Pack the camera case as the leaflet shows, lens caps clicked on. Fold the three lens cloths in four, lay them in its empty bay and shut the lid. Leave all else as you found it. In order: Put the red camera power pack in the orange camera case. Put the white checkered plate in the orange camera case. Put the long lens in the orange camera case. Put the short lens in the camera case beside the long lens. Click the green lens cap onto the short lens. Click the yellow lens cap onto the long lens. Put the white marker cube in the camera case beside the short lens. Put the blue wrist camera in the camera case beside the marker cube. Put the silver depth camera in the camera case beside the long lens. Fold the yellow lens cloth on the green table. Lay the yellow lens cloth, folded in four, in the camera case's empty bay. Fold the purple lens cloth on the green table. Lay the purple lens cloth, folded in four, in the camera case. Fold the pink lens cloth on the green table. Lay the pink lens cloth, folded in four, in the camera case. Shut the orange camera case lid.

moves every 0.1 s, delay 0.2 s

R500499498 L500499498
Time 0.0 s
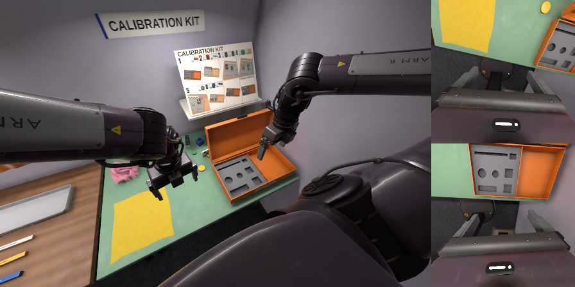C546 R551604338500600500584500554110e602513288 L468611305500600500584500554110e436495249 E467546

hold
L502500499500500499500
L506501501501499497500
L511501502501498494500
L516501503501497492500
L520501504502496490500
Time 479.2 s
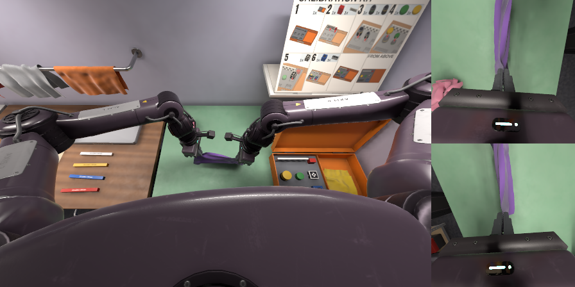C562 R522650310481598503515500599002e603552300 L481650317519598497485500401002e401568292 E494562

L500499499
hold
hold
R500499498
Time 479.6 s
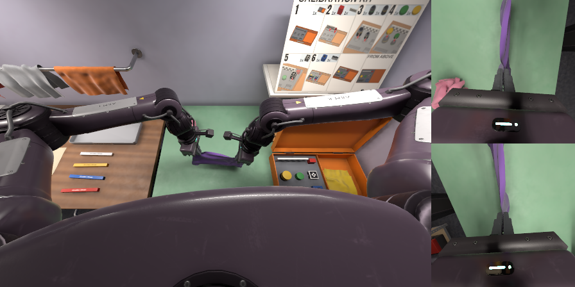C562 R522648310481598503517501599002e603551300 L480648317519598497483500401002e400565292 E494562

hold
hold
hold
hold
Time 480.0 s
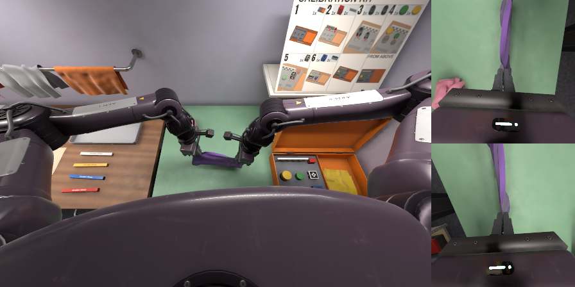C562 R522648310481598503517500599002e603551300 L480648317519598497483500401002e400565292 E494562

hold
hold
hold
hold
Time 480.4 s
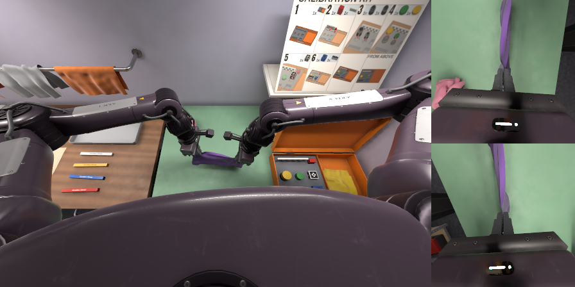C562 R522648310481598503517500599002e603551300 L480648317519598497483500401002e400565292 E494562

hold
R498499498500501500500 L499500499500501500500
R490498492500505500500 L493499498500505501500
R481498485500510500500 L487498497501510501500
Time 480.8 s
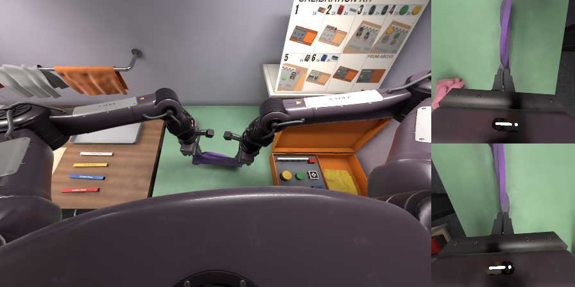C562 R522648310481598503517500599002e603551300 L480648317519598497483500401002e400565292 E494562

R476498482500512500500 L484497497501512501500
R476497481500512500500 L484497497500512502500e496489500
R477497481501512500500 L484497498500512502500e496483501
R477497482501512501500 L485498498501512502500e495487499
